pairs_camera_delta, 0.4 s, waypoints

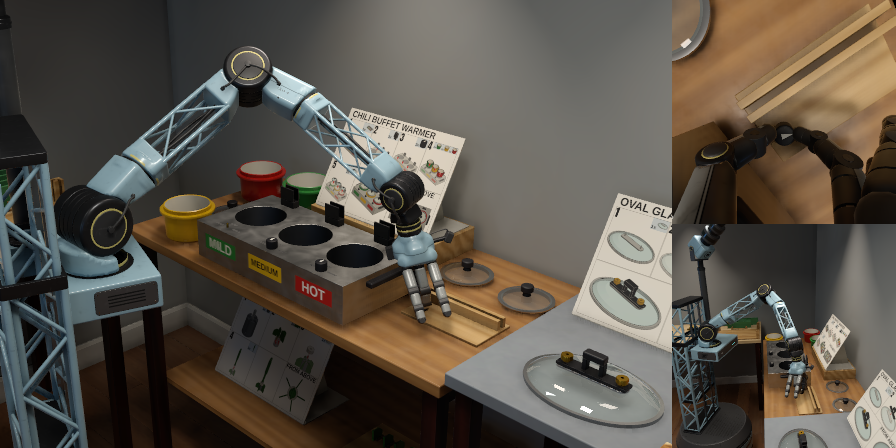R 211 178 2217, 21 91 37, 14 34 -93, 20, tips 0 -22 175, 30 124 158, 0 21 177, -30 124 158. Base. Camera 1066, 0 -92 -39

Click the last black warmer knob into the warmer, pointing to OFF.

position x=+0 y=-16 z=-6 grip=-15 thumb thumb_x=+0 thumb_y=+29 thumb_z=-14 index index_x=+0 index_y=+3 index_z=-2 middle middle_x=+0 middle_y=-44 middle_z=-24 ring ring_x=+0 ring_y=+2 ring_z=-2 | base forward=+0 left=+0 turn_left=+0.0
